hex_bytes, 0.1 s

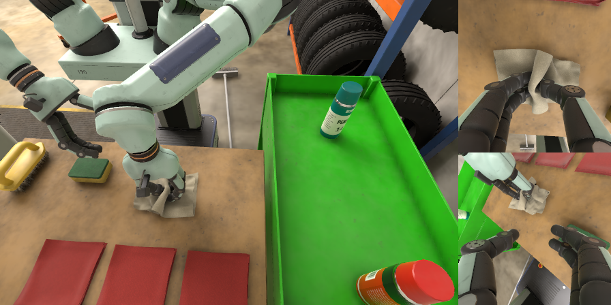R -332 427 368, 57 79 -24, -80 46 -39, 59, tips 0 -42 177, 15 41 178, -15 40 178. L -175 522 265, 0 100 0, -100 0 -8, 0, tips 0 9 177, 15 -9 178, -15 -8 178. Camera 1345, -2 80 60, 100 2 0

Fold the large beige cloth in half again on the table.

8008008008008008009B4800800800800800800800800800800800800800800800FFF800800800800800800800800800
